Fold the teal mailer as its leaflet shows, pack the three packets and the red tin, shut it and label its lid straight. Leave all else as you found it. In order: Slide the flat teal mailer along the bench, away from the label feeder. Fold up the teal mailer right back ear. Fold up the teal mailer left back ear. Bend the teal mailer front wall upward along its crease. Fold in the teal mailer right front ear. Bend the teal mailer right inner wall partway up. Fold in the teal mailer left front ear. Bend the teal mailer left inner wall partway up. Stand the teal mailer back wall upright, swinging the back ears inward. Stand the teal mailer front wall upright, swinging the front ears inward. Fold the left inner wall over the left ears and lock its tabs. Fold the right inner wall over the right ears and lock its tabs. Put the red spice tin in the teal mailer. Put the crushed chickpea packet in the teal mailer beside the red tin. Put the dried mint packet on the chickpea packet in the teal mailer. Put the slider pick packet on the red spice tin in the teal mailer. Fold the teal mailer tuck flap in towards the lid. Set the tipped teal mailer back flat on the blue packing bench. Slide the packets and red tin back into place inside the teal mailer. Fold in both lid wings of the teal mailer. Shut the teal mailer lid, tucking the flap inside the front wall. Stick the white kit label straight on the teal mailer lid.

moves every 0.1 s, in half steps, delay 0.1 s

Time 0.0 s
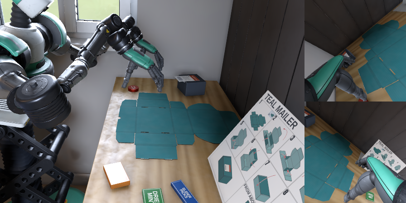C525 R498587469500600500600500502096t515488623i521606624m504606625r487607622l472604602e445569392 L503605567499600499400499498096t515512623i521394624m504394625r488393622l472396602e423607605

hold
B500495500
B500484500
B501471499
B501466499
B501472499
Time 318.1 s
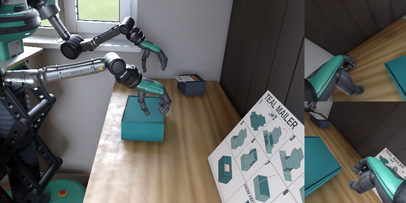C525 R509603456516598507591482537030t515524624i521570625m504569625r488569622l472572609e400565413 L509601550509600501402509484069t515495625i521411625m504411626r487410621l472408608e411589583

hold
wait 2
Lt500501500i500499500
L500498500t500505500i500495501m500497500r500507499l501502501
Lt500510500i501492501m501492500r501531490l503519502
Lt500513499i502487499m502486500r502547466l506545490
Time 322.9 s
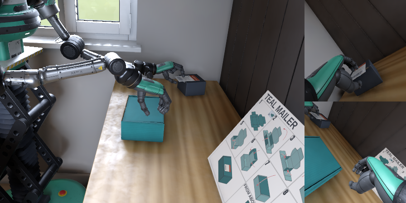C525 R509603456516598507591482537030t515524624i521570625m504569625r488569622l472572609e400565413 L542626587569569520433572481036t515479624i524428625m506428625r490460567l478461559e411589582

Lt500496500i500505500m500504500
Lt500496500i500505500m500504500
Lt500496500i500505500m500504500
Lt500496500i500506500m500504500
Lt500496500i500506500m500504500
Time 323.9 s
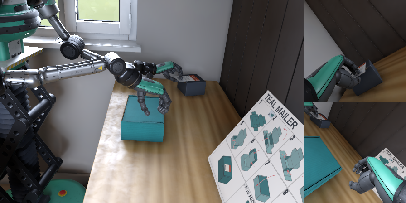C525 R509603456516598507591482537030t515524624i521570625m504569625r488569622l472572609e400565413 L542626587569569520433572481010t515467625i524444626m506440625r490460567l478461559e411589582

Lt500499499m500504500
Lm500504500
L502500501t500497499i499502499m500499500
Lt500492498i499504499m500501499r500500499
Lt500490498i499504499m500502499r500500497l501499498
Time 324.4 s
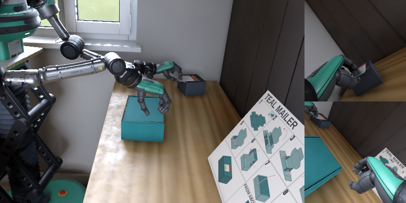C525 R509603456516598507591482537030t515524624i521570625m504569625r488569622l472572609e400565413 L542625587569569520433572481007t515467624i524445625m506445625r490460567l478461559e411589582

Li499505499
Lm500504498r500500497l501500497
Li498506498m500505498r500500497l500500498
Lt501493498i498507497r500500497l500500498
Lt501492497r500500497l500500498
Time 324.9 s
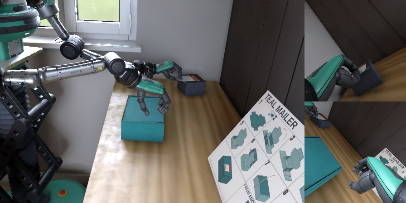C525 R509603456516598507591482537030t515524624i521570625m504569625r488569622l472572609e400565413 L542625587569569520434572481003t515462624i524445626m506444625r490460563l479461556e411589582

L500500500t501491497m500505497r500500497l501499498
L496484499l501499498
L489466496500502500500t501493498i499507497r500499497l500499498
L471444491501506496500m499503499l500500498
L455428488500510492500i499505498l500499498
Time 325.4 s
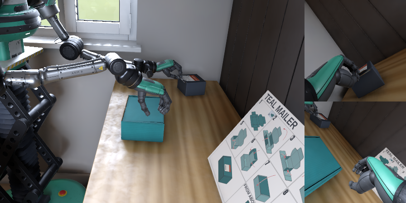C525 R509604456516598507591483537030t515524624i521570625m504569625r488569622l472572609e400565413 L541622587569569520433572481000t515459623i523448625m506447623r490460559l479459553e409590582

L450424487501512490500i499504499r500499498
L449428482502512488500m500503499l500499499e446506548
L450438466502514488500r499499499e449506537
L451452443501514490500e452508513
L453472421500510492500e458514479
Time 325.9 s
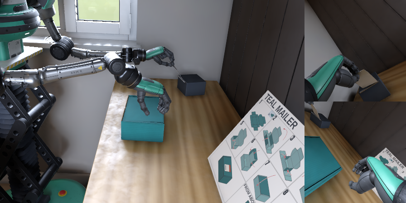C525 R509603456516598507591482537030t515524624i521570625m504569625r488569622l472572609e400565413 L529604582577563513438578489000t515459623i523448625m506447624r490458556l478458551e394593590

L457490407500508492500i499504498r500498499e464516460
L461502402500506494500e475512467
L462506398502506494500e485504487
L463506401502506494500e492502493
L463506401500508494500e497500495
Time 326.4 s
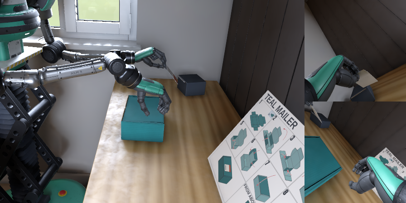C525 R509603456516598507591482537030t515524624i521570625m504569625r488569622l472572609e400565413 L518601558581558508443582494000t515459623i523448624m506447624r490457556l478458551e386596585

L463506401499508496500e502502492
L461504400500506494500e511500493
L461506400500506494500e512500489
L463506401500508494500e519498487
L463506401501508496500e524498484
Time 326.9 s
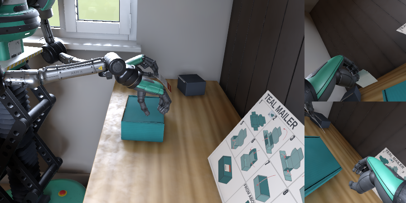C525 R509603456516598507591482537030t515524624i521570625m504569625r488569622l472572609e400565413 L509602532585553503447585497000t515459623i523448624m506447624r490457556l478458551e387596582

L461506400501506496500e536496486
L461506400499506496500e543494482
L463506401499508496500e533496468
L463506401501508496500
L465504408501506496500
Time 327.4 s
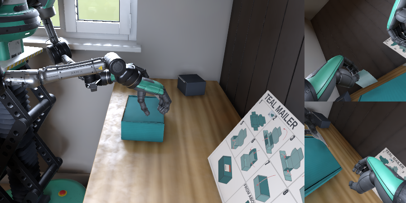C525 R509603456516598507591482537030t515524624i521570625m504569625r488569622l472572609e400565413 L499603506587549498451587500000t515459623i523448624m506447624r490457556l478458551e396595577

L476502440501504496500
hold
L501500498
L501500502
hold
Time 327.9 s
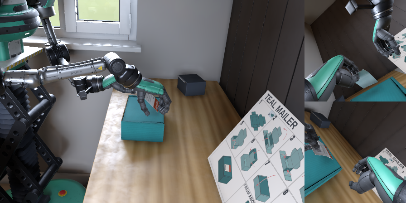C525 R509603456516598507591482537030t515524624i521570625m504569625r488569622l472572609e400565413 L494604493588547496453588503000t515459623i523448624m506447624r490457556l478458551e396595569

hold
R496500511496488507500 L500502500498498501500
R494502525490476512500 L500504500498496501500
R496502534487470515500 L500506500498496501500
R496504534488472517500 L502506501496496499500
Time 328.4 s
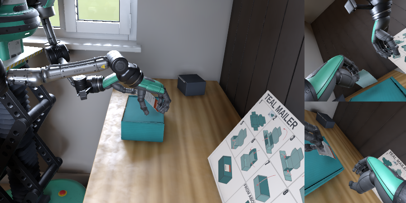C525 R508604458512599505589487545030t515524624i521570625m504569625r488569622l472572609e403564414 L494604493588547497453588501000t515459623i523448624m506447624r490457556l478458551e396595568

R496502534488472517500 L502504501496494499500
R494502534489472515500 L500504500496494501500
R493502531489470515500 L500504500498494501500
R493502531487470515500 L500504500498496501500
R494502534487472515500 L501504498498496499500t500494499m500503499
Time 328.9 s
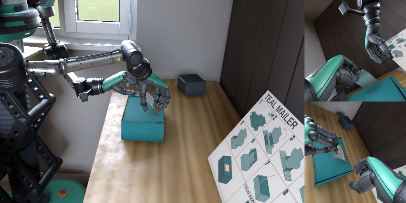C525 R506605466497600495574505567030t515524624i521570625m504569625r488569622l472572609e413560421 L494606493588547500453588496000t515459623i523448624m506447624r490457556l478458551e396595565

R494502532490474514500 L500504500496496499500
R496502520493484508500 L500502500498496499500
R498500508497494503500 Lt500494498m499504498
hold
hold
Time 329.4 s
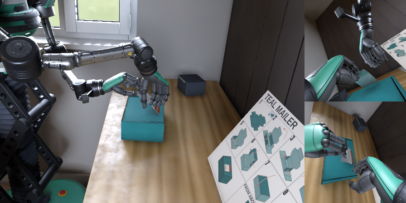C525 R505605472490599486560517578030t515524624i521570625m504569625r488569622l472572609e419557428 L495607493588547501453588493000t515459624i523448624m506446624r490457556l478458551e396595563

R502506515 L498506499502498501500
R503512532 L498512499502496501500
R502516542 L496516499
R500516540 L492518500
R501518538 L487522500
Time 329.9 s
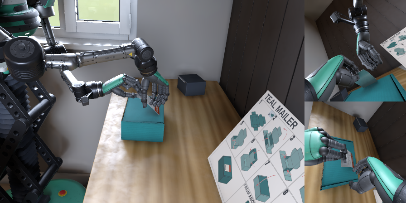C525 R505607477489598486560517578030t515524624i521570625m504569625r488569622l472572609e420558431 L494609493588547504453588493000t515459624i523448624m505447624r490457556l478458551e396595562

R501518538 L484524499
R502522536 L485526502
R500524534 L487526502
R501528532 L489526501
R501528530 L490526499
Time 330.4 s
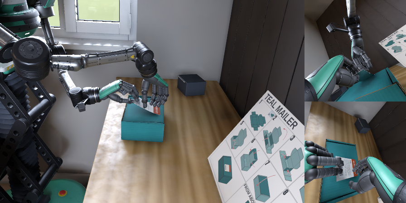C525 R505613487489598486560517578030t515524624i521570625m504569625r488569622l472572609e422560437 L491615493588547504453588493000t515459624i523448624m505447624r490457556l478458551e395595562

R501518517
R500506506 L498504501
hold
L500500500
R498500499 L500500500
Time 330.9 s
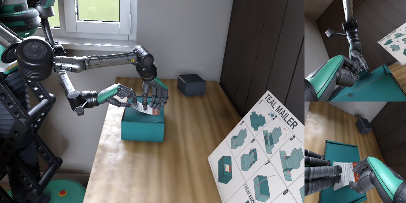C525 R505617491490598486560517578030t515524624i521570625m504569625r488569622l472572609e423561440 L489618493588547503453588493000t515459624i523448624m505447624r490457556l478458551e395595562

R498508499
R499518498
R499524498
R499522498
R499518498
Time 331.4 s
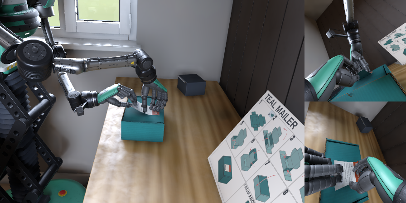C525 R505619491490599487560517578029t515524624i521568625m504569625r488569622l472572609e422562441 L489618493588547503453588493000t515459624i523448624m505447624r490457556l478458551e395595562

R497516497i500502501m500502501
hold
Ri500503502m500503501
Rt500501500i500504502 Lt500494498i500503499m500503499
Rm500504502 L500498500t500498500i500501500m500501500
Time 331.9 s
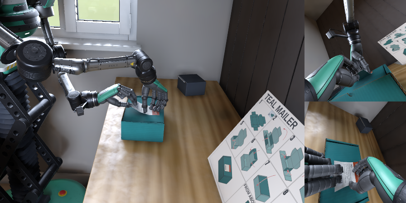C525 R506620491491599487561516578028t515524624i521567625m504567625r488569622l472572609e422562441 L489619493588547503453588493000t515460624i523448624m505447624r490457556l478458551e395595562

R497518495i500505502 L500496500t500501500i500499500m500499500
Ri500506501m499503501 L500494500t500501500i500499500
Rt500501500m499504501 Lt500502500i500498500m500498500
R498520493i500507501 L501496498t500502499i500497500m500497500
L501498498t500505499i500493500m500494500r500501501l500501501
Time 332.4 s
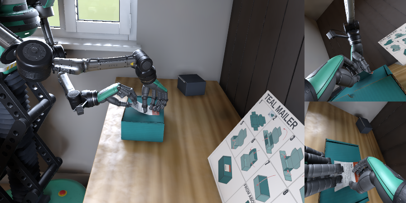C525 R506620491491599487561516578028t515524625i521567625m504568625r488569622l472572609e422562441 L489618493588547504453588493001t515463625i523447624m505446624r490457556l478458551e395595562

Ri500508502 Lt500505499i500493500m500494500r500501502l500500503
Rm500504502 Lt500504500i500494501m501495501r500502506l500501503
Ri500509502 Lt500503500i500496501r500501504l501502506
Lr500502507
R497520495497502503500i499510502m500504502 Lm500499500r500501505l500500503
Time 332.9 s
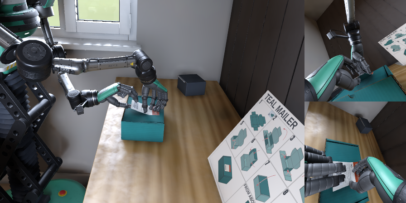C525 R506619491491599488560515578028t515525624i521567625m504569625r488569622l472572609e422562441 L489617493588547504453588493016t515470624i523439625m506439625r490459560l478460555e395595562

Rt500499500 L496500499t501499500r500501504l500500502
L490498499r500500502l500500502
Ri499511501 L479496500t501497499
Rm500505502 L469496499t500497499
Ri500513501 L456496499t499496499
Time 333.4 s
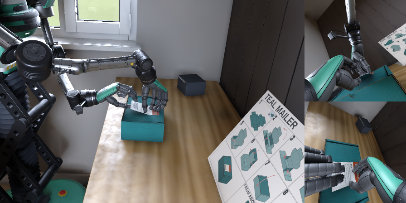C525 R506620491490599488561516578028t515524625i521566625m504568625r488569622l472572609e422562441 L488617494588547504453588493019t516472625i523438625m506438625r490460566l478461559e394596563

Ri500514502 L449492503
Ri500514502m500508502 L446480525
Ri500514502m500507502 L459468550
R501520498 L478456571t500501500
L496450576
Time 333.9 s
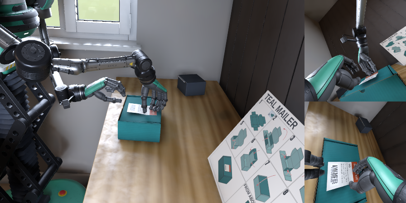C525 R505619490491599488561515578030t515524625i521569625m504570625r488569622l472572609e422562441 L475613498588547503453588493015t515468624i523438625m506438625r490460566l478461560e385597571

L503466551
Rm499506503 L505488518
hold
Ri501514502
hold
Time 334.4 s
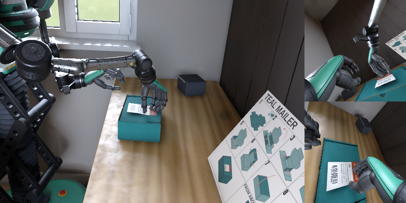C525 R505619490491599488561516578030t515524624i521569625m504569625r488569622l472572609e422562441 L474606509588547503453588493016t515469624i523438625m506438625r490460566l478461560e382597582

hold
L506502502
L510504501
hold
hold
hold
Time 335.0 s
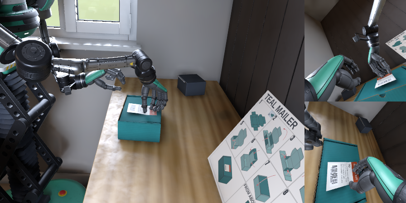C525 R505619490491599488561516578030t515524624i521569625m504569625r488569622l472572609e422562441 L475606509588547504453588493016t515469624i523438625m506438625r490460566l478461560e382597581

R487500502497502503500
R470482508e488500469
R453482511499502502500i500508501
R444490506i500495500m501497499
R452516500i499489499m501495498
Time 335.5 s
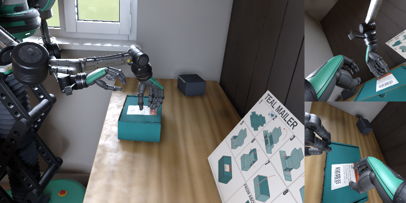C525 R501617492490599487562517577039t515524624i522582627m503575628r488569622l472572609e420563435 L476606509588547504453588493016t515469624i523438625m506438625r490460566l478461560e382597581

R473532498499500502500i500489499m501495498
R492526500i500493499
R499512498
R497496497i500498500
R488480498i500498500
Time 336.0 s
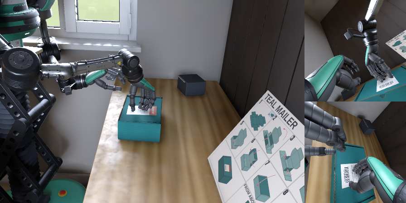C525 R494619492490599488562516577031t515524624i521570626m504570626r488569622l472572609e416566432 L475606509588547504453588493016t515469624i523438625m506438625r490460566l478461560e382597581

R466478502
R444492506
R451518502i500501500
R473532498
R492526498
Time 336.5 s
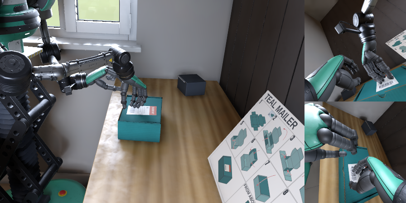C525 R485618492489599487562517577030t515524624i521569626m504570626r488569622l472572609e411567427 L475606509588547503453588493016t515469624i523438625m506438625r490460566l478461560e382597581

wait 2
Rm499501500
hold
Ri500503501
R499508498t500498500i501506501m500504501r500503500l500502500 L502498501t500503500i500496500m500496500
R500484492t500492500i501513501m500511501r500509500l500508500 L502494507t500509500i500490500m500490500
R500460485t500487500i501521500m500518500r500513500l500513500 L504488516t500514500i500485500m500485500
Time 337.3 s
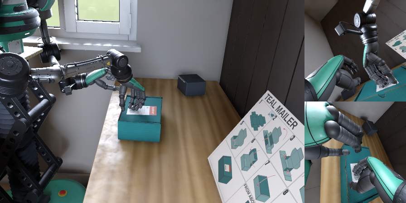C525 R485620492490599488562516577029t515524624i521568625m504569625r487570622l472572609e410568426 L476606509588547503453588493017t515470624i523437625m506437625r490460566l478461560e382597581

R500444473t500487500r500512500l501510500 L502486520t500516500i500484500m500484500
R493448460i499506499m500507499 L502486521
R487462448t500496500i499499500m501500500l500503500 L502486520
R485472441 L502486520
R484476436i500498500m500499500e474478456 L502486520
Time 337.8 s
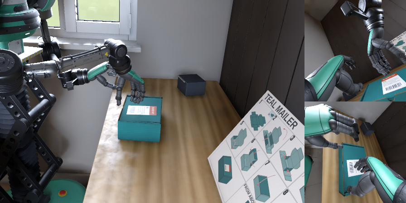C525 R483609484489599487562517577061t515509625i521586625m504586625r487584622l473585609e408564420 L476603514588547503453588493054t515487624i523419625m506418625r490460566l478461560e381596586

R486476437 L502486520
R485476439 L504484520
R483478438 L504484520
R483478438 L502486520
R484480443 L501488517
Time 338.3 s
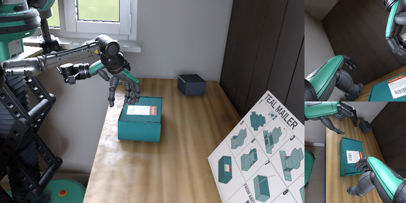C525 R479603468489599487562517577060t515509625i521584625m504585625r487584622l472587609e401559409 L477599519588547503453588493055t515488624i523418625m506418625r490460566l478461560e381595590

R490486464 L501492511
hold
R500500500
L501500502
hold
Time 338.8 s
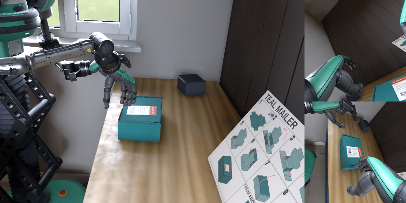C525 R477600460489599487562517577060t515509625i521584625m504585625r487584622l472587609e397557405 L478597521588547504453588493055t515488624i523418625m506418625r490460566l478461560e380595592

hold
L498498499
L496498501
L496498501
hold
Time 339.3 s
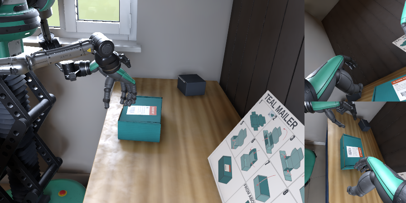C525 R477600460489599487562517577060t515509625i521584625m504585625r487584622l472587609e397557405 L477597521588547504453588493055t515488624i523418625m506418625r490460566l478461560e380594592

hold
hold
hold
hold
hold
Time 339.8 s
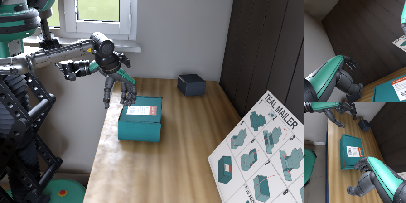C525 R477600460489599487562517577060t515509625i521584625m504585625r487584622l472587609e397557405 L477597521588547504453588493055t515488624i523418625m506418625r490460566l478461560e380594592

hold
hold
hold
hold
hold
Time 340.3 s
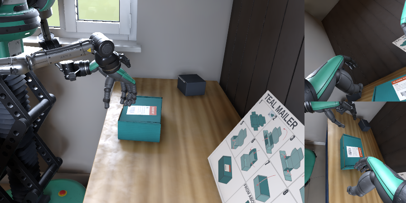C525 R477600460489599487562517577060t515509625i521584625m504585625r487584622l472587609e397557405 L477597521588547504453588493055t515488624i523418625m506418625r490460566l478461560e380594592

done
